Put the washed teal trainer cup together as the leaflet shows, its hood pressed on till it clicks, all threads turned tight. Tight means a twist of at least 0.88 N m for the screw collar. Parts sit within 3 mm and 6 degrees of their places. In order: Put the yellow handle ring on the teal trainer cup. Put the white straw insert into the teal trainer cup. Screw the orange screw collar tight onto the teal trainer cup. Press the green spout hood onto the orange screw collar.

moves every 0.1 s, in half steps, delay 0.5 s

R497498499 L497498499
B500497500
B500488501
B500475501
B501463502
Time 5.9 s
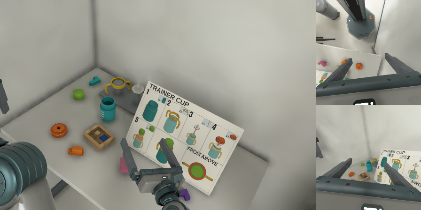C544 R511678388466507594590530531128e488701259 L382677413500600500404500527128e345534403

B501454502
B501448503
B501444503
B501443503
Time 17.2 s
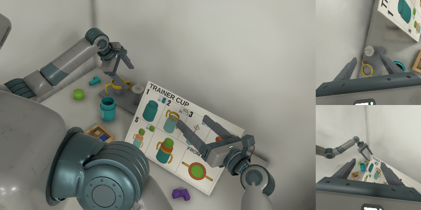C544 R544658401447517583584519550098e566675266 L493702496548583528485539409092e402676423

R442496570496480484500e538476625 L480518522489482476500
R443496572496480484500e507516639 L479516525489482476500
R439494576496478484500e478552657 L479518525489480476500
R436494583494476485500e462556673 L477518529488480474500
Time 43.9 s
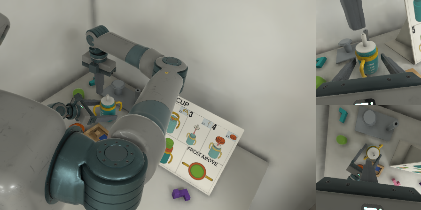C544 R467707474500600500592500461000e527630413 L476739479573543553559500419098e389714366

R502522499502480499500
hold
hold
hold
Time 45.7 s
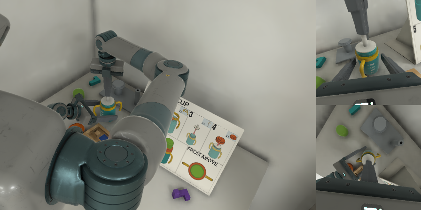C544 R473712477500600500600500497000e527632412 L475738478573543553559500419098e388715365

R417538431498466501500 L396468422496500505500
R429566441498464501500 L394482421493502508500
R440586448498466501500 L390490419493502508500
R445598453500466500500 L390492419492502511500e401486440
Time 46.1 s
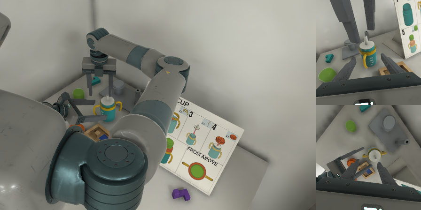C544 R462708468500600500599500510080e526630413 L461729468573543553559500419098e378717356

R449598457501468502500 L391494416491500509500e400480438
R458584464501472502500 L392492418492500511500
R469562472501478502500 L395494420493500508500
R482536483 L412494434495502507500
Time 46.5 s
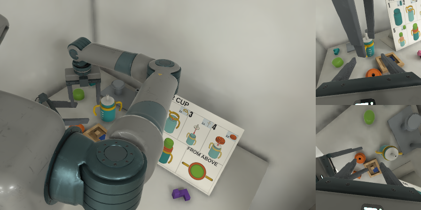C544 R449717458500600500595500530092e520636413 L443725456571548552559500419098e364717345

L433496448495502507500
L460496469
L482498483
R504500498500500500500
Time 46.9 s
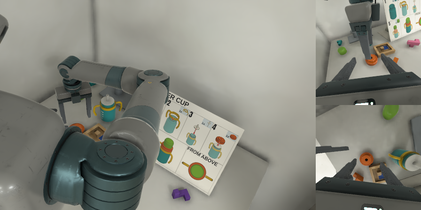C544 R442731453500600500590500544092e515643412 L427724444568553550559500419098e352714336

hold
hold
hold
hold
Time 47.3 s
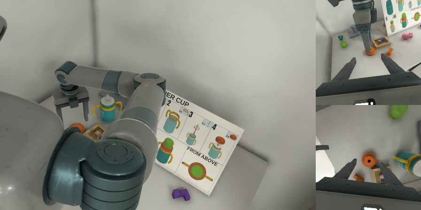C544 R440734451500600500588500548092e513646412 L416724436567557548558500419098e340710328

hold
L504498498
hold
L503498496
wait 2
R503516496
R505536497
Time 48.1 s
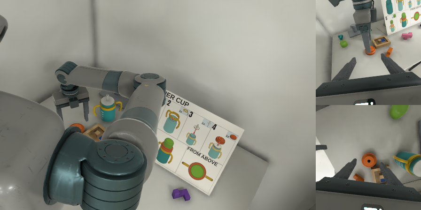C544 R440734451500600500588500548092e513646412 L415724436567557548558500419098e339709328

R507554496
R509560495
R506554494e489524492
R503542496e490518494
R501526497
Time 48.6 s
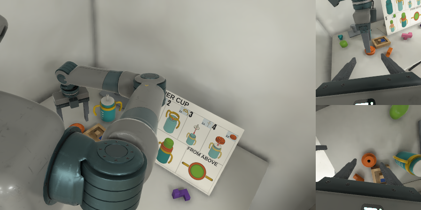C544 R440734451500600500588500548092e513646412 L415724435567557548558500419098e339709328

hold
R502502499
hold
R501498497500500500460
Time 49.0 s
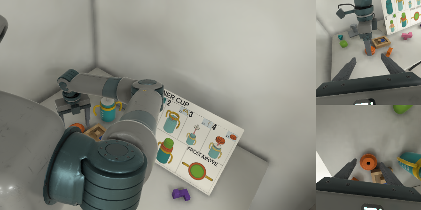C544 R441744451500600500588500548092e512652410 L415724435567557548558500419098e339709328

R501498497500500500460
R501498497500500500460
R501498497500500500460
R501496497500500500490
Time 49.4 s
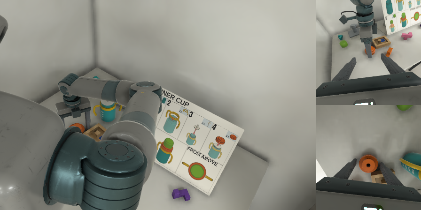C544 R441748451500600500588500548092e511653410 L415724435567557548558500419098e339710328

R501486497501500502490
R502472499501500502490
R504452498
R504438498
R503438496
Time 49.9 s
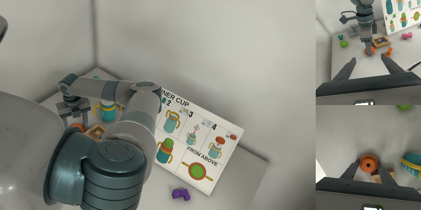C544 R441748451500600500588500548070e511653410 L415724435567557548558500419098e339710328

R501450497499500498500
R501468497
hold
hold
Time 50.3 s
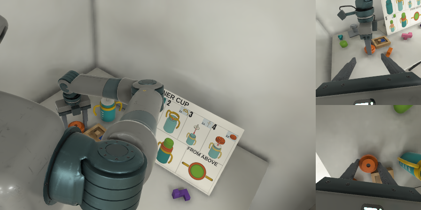C544 R441743451499600500588500548070e512651410 L415724435567557548558500419098e339710328

hold
hold
R509482504501504502500
R518466513501510502500 L504498500
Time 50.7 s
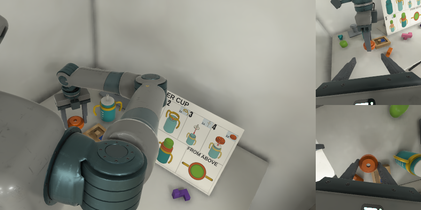C544 R441735451500600500588500548070e514646412 L415724435567557548558500419098e339710328

R534438525500518500500 L518498508501500497500
R545420532500524500500 L537500523503500496500
R553404539500528500500 L567500543505500493500
R558400544500528500500 L591500562507500492500
R562404548500530500500 L608500573509500491500
